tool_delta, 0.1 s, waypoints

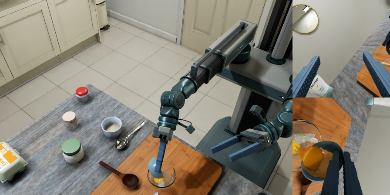R 35 775 461, -23 58 -78, -20 -82 -54, 7. L 222 645 432, -90 3 -43, -32 63 71, 80. Camera 920, 0 69 72, 100 1 0

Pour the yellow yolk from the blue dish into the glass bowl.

R520500492499488462493 L500500500500500500500
